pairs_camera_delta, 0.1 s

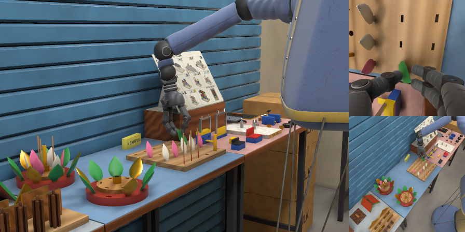R 21 65 2035, 20 98 5, -79 14 59, 16, tips 0 -20 176, 15 18 178, -15 19 177. Base. Camera 503, -1 -98 -19

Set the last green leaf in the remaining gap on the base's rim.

position x=+8 y=+18 z=-2 rotation rx=-2.3 ry=+0.7 rz=-3.3 grip=-8 thumb thumb_x=+0 thumb_y=+3 thumb_z=+0 index index_x=+0 index_y=-4 index_z=+0 middle middle_x=+0 middle_y=-4 middle_z=+0 | base forward=+0 left=+0 turn_left=+0.0
